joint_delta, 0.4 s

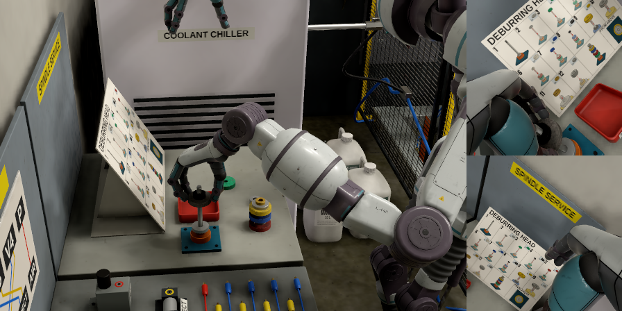R joints -9 138 28 117 94 -45 61, 652 -240 455, 0 0 -100, 100 0 0, 119, tips 21 -14 152, 30 130 154, 6 130 155. L joints 57 33 -40 106 44 -79 17, 723 99 146, 1 0 -100, -87 49 -1, 50, tips 21 -22 153, 30 -92 154, 5 -93 155. Torso joints 536. Camera 960 1407 1033, -21 -84 -51, -97 24 0

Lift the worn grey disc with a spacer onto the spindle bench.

L547493514520529436517485t502486498i499509499m500507499
